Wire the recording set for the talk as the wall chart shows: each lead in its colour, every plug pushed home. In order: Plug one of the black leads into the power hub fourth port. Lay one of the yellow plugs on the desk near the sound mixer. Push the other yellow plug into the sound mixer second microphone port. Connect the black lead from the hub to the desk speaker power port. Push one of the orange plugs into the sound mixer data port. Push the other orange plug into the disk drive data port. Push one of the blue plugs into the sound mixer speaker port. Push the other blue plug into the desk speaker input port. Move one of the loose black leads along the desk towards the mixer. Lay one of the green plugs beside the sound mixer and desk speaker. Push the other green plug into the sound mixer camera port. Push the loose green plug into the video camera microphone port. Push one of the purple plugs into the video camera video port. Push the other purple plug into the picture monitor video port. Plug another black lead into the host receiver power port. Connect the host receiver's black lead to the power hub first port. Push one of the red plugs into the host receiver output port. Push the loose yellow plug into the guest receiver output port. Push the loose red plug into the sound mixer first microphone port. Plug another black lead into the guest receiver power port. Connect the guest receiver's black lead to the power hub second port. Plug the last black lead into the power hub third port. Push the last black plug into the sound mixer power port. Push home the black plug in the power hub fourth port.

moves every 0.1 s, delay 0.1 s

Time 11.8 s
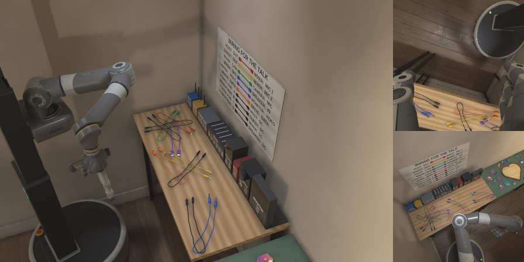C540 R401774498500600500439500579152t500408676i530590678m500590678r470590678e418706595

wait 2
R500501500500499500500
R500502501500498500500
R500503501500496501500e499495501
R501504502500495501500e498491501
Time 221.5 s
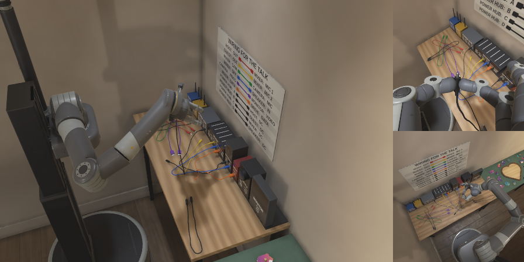C540 R482743574506570571595517475004t500484658i530595676m500511660r470608671e406735471

R518531474491499499500
R518531474491498499500
R518531475491498499500
R517529476492499499500e504505503
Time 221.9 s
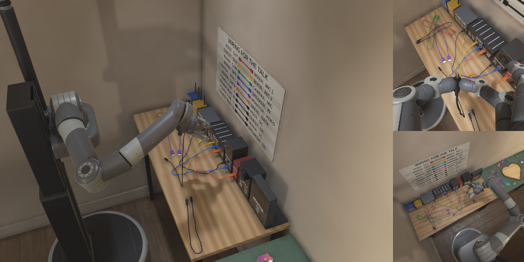C540 R490757562505578562596513476004t500484658i530595676m500511660r470608671e407737471

R515526478492499499500e504505503
R512521482494500499500e504503503
R508515487495500500500e501502501
R504508493
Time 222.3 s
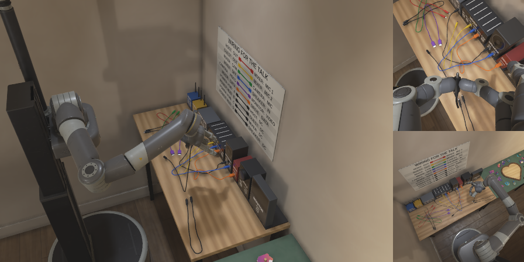C540 R497769552505584554597509476004t500484658i530595676m500511660r470608671e409739473

hold
hold
hold
hold
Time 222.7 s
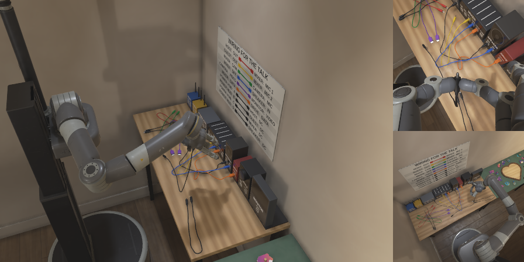C540 R498771550505586551597509476004t500484658i530595676m500511660r470608671e409739473

hold
hold
hold
hold
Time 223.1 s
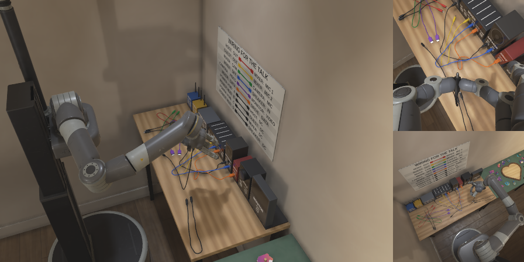C540 R498771550505586551597509476004t500484658i530595676m500511660r470608671e409739473

hold
hold
hold
hold
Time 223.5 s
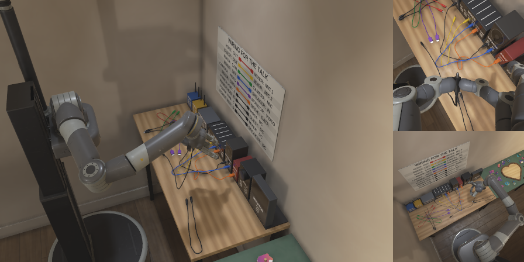C540 R498771550505586551597509476004t500484658i530595676m500511660r470608671e409739473

hold
hold
hold
hold
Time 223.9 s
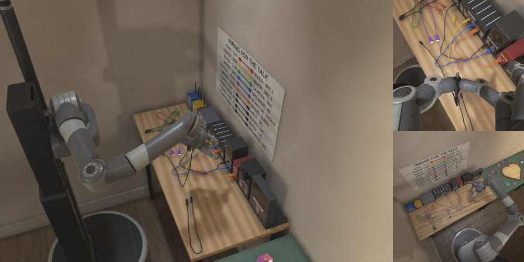C540 R498771550505586551597509476004t500484658i530595676m500511660r470608671e409739473

hold
hold
hold
hold
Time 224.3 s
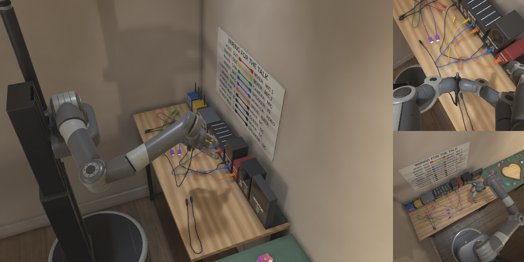C540 R498771550505586551597509476004t500484658i530595676m500511660r470608671e409739473

hold
hold
hold
hold
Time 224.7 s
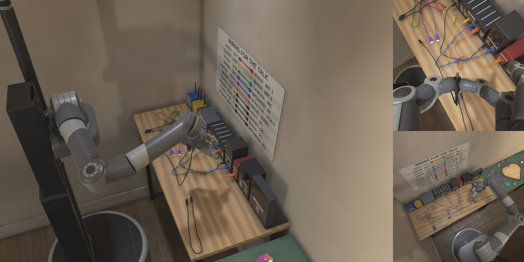C540 R498771550505586551597509476004t500484658i530595676m500511660r470608671e409739473

hold
hold
hold
hold
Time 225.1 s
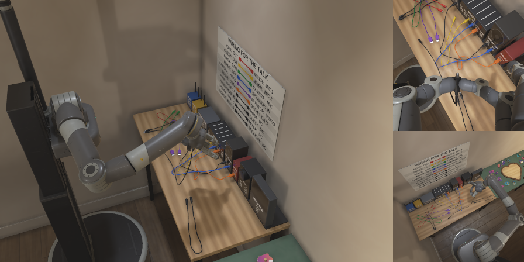C540 R498771550505586551597509476004t500484658i530595676m500511660r470608671e409739473

hold
hold
hold
hold
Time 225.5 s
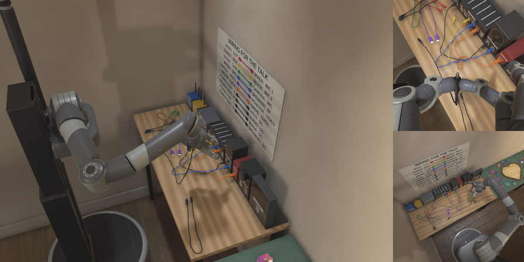C540 R498771550505586551597509476004t500484658i530595676m500511660r470608671e409739473

hold
hold
hold
hold
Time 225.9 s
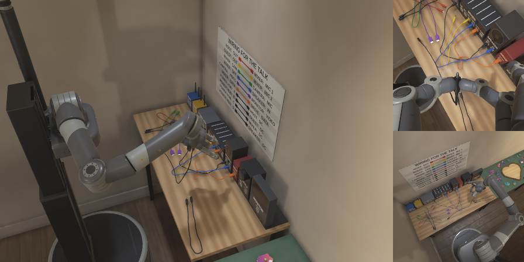C540 R498771550505586551597509476004t500484658i530595676m500511660r470608671e409739473

hold
hold
hold
hold
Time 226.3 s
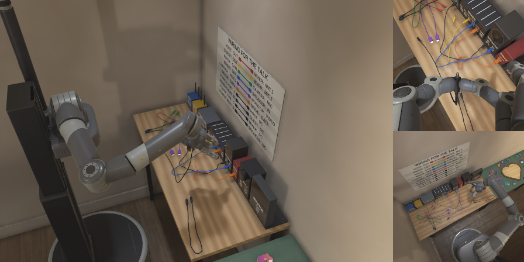C540 R498771550505586551597509476004t500484658i530595676m500511660r470608671e409739473

hold
hold
hold
hold
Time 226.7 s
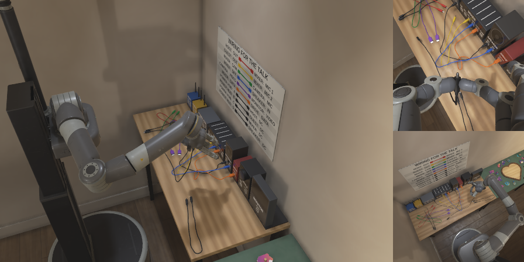C540 R498771550505586551597509476004t500484658i530595676m500511660r470608671e409739473

hold
hold
hold
hold
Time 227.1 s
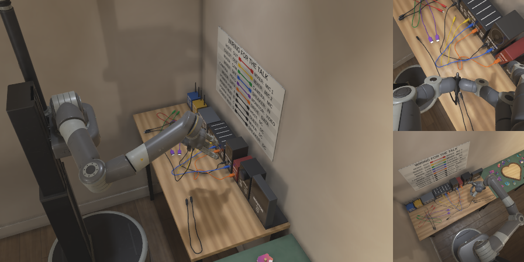C540 R498771550505586551597509476004t500484658i530595676m500511660r470608671e409739473

hold
hold
hold
hold
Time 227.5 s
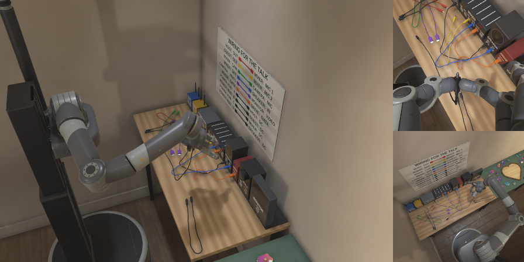C540 R498771550505586551597509476004t500484658i530595676m500511660r470608671e409739473

hold
hold
hold
hold
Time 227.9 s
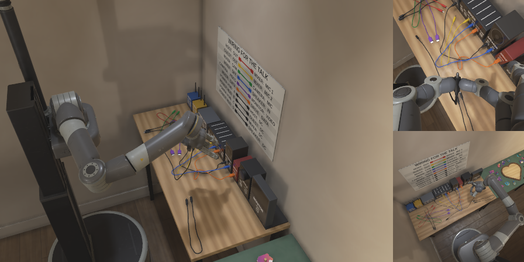C540 R498771550505586551597509476004t500484658i530595676m500511660r470608671e409739473

hold
hold
hold
hold
